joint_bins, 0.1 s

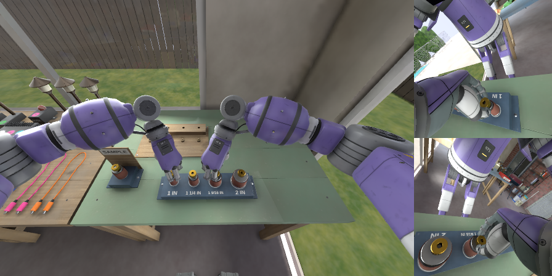R joints 88 30 -78 95 106 -86 -83, 379 -32 100, 1 0 -100, -82 57 -1, 18, tips 14 31 124, 24 64 125, 6 64 125, -10 40 65. L joints 88 44 -78 99 108 -89 -92, 377 123 98, 1 0 -100, 82 57 1, 21, tips 15 -28 124, 23 -64 125, 6 -65 125, -10 -41 57. Torso joints 463. Base. Head 0 48. Camera 151 0 528, 67 0 -74, 0 -100 0

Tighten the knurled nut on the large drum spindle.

122 141 131 145 114 152 169 5 128 128 128 128 128 128 128 128 128 128 128 127 121 142 132 143 120 154 164 66 128 128 128 128 128 128 128 127 128 128 128 128 128 128 128 128 128 128
